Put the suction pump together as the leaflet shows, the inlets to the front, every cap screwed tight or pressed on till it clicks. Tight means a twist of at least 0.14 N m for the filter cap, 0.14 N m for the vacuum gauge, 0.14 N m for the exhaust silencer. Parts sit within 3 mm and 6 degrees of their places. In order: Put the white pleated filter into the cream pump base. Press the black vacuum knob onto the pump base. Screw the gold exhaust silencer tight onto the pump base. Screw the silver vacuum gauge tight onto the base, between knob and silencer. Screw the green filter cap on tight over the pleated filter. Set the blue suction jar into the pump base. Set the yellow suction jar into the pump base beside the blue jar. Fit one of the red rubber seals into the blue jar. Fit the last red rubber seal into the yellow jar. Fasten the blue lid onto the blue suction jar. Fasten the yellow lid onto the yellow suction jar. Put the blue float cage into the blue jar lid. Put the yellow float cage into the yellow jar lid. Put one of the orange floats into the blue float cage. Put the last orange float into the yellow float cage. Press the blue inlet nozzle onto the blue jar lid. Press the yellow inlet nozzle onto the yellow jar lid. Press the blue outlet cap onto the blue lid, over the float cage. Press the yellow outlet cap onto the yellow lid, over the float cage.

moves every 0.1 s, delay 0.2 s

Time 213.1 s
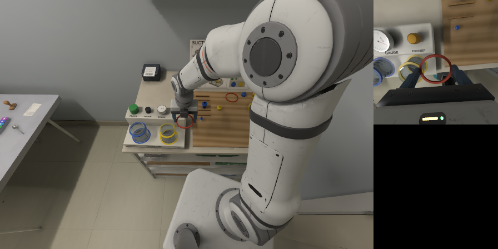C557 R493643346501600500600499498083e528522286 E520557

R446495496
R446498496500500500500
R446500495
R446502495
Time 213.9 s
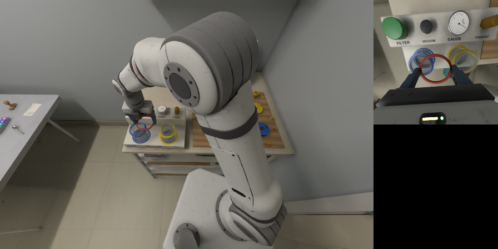C557 R447641341501600500600499498083e505532290 E520557

R484502499
R492501499
hold
R500500500
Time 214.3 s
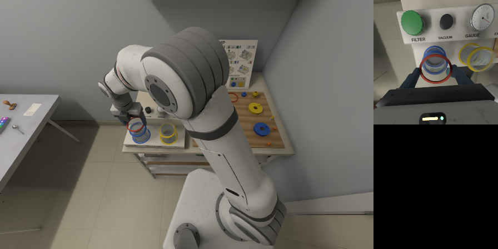C557 R439642340501600500600499498083e501535291 E520557

hold
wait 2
R500501500501499500500
R500503500503499500500
R501504499504500500500
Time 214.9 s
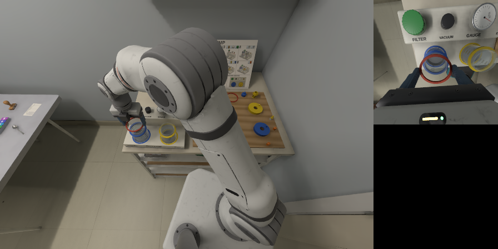C557 R439642340500600500600500498083e500535291 E520557

R501504499505500500500
R500505499505500500500
R500505499505500500500
R500505499505500500500
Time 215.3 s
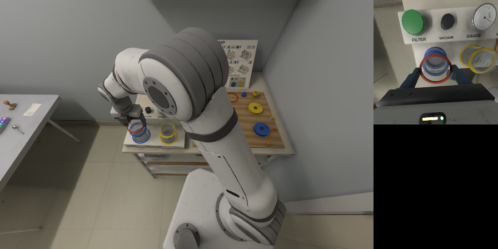C557 R439644340500600506600500499083e500535290 E520557

R500505499504500500500
R500505499503500500500
R500505499502500500500
R500504499
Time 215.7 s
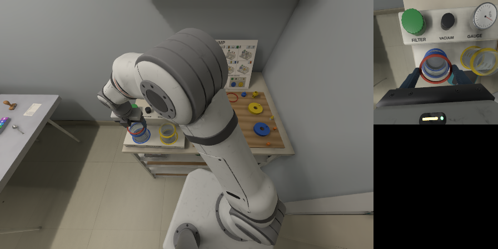C557 R439647340500599513600500499083e500534288 E520557

R500504500501500500500
R500503501
R500501503
R500500504
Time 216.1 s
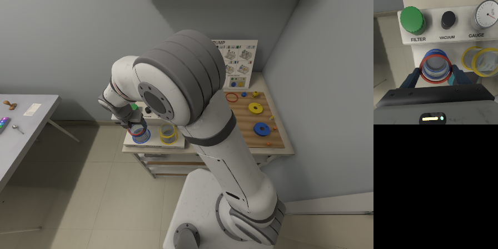C557 R439649340500599515600500499083e499535288 E520557

R500500503
R501501502498500500500
R501503501495500500500
R500504501493500500500
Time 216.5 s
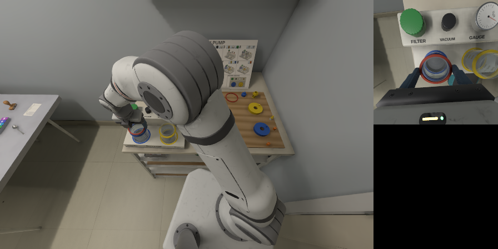C557 R439649341500599515600500499083e499535288 E520557

R499504500492500500500
R500504499494500500500
R500504499495500500500
R500505498496500500500
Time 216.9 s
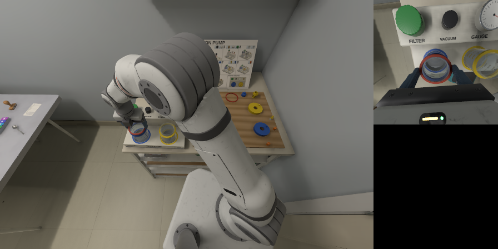C557 R439651341500600504600500499083e498538292 E520557

R500505499
R500503499500500500517
hold
R500500500
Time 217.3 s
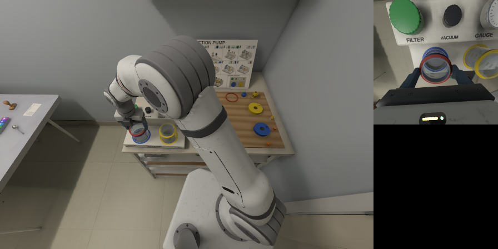C557 R439653340500600500600500499083e497539294 E520557

hold
hold
hold
hold
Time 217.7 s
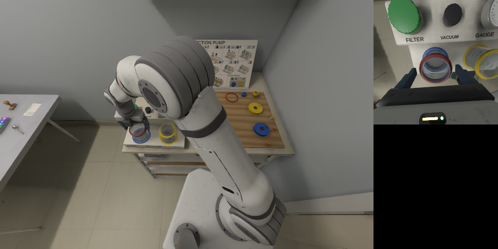C557 R439653340500600500600500499100e497539294 E520557

hold
R500493500
R501485501
R507479504
R515477508
R528481515
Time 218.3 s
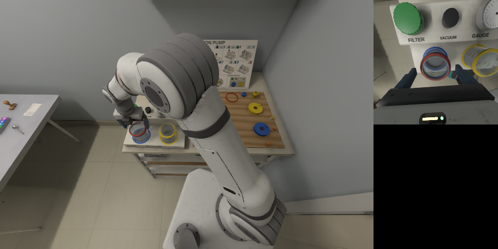C557 R440649341500600500600500499100e498538293 E520557

R539487521
R545491525
R546492526
R546493526500500500500
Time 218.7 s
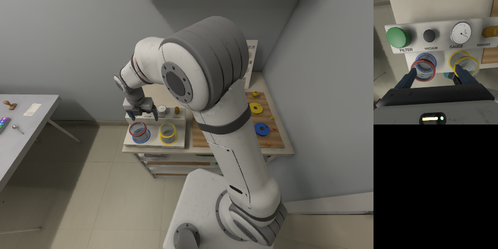C557 R453641348500600500600500499100e506533293 E520557

R546493526
R547494526
R547495526
R546496526500499500500
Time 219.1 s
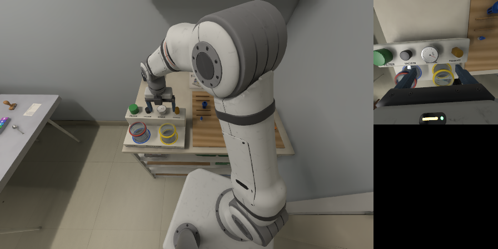C557 R476638361500600500600500499100e519529297 E520557

R546497526
R547498526
R547499526
R547499526
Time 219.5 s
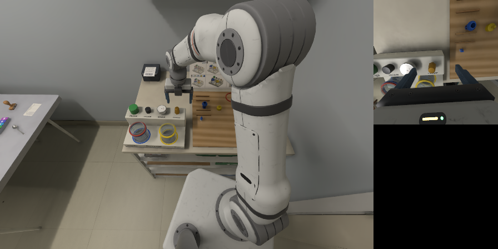C557 R496637373499600500600501500100e528529301 E520557

R546500526
R546503526
R546506525
R546509525
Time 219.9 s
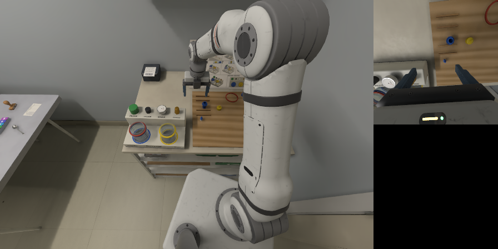C557 R517637385499600500600501500100e536531307 E520557

R546512525
R545515525
R544517525
R543520524
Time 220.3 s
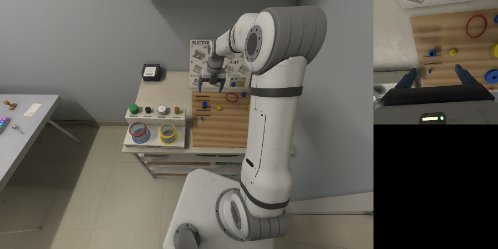C557 R534641395500600500600500500100e541535314 E520557

R542522523
R541525523500499500500
R540527523
R538528522
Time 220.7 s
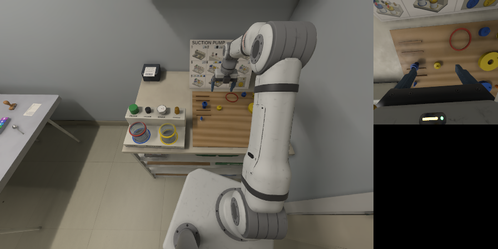C557 R556652407500600499600500500100e552547327 E520557

R536527520
R531523517
R526519514
R518513510
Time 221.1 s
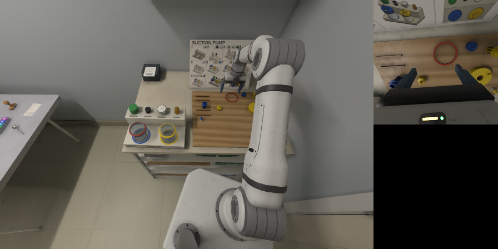C557 R571663416500600499600500501100e560560336 E520557

R512508506
R505504503
hold
hold
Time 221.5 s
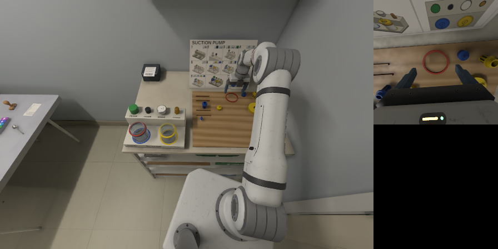C557 R577667419500600499600500501100e563565338 E520557

hold
hold
R500504500
R500510499
R499515499
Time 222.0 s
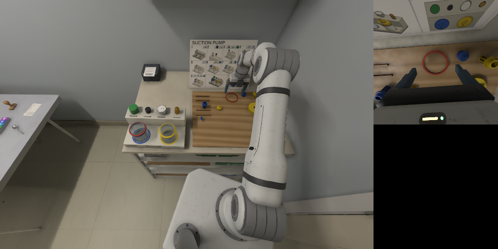C557 R577668419500600500600500501100e563565339 E520557

R499516499
R499515500
R500513500
R500511500
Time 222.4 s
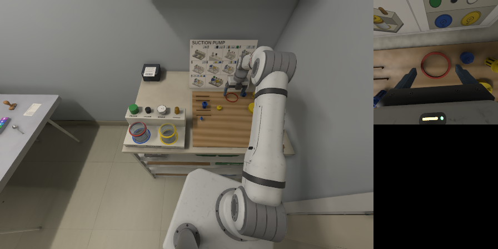C557 R577675419500600499600500501100e563569340 E520557

R500508499
R500504500
R500501500
hold
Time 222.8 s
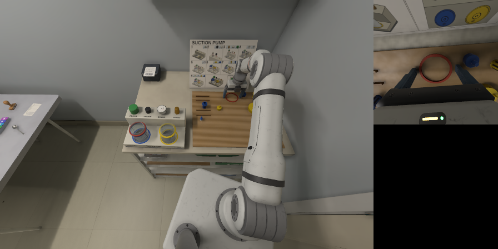C557 R577679419500600500600500501100e564571341 E520557

R500500500501500500460
R500500500500500500460
R500500500500500500460
R500500500500500500460
R500500499500500500460
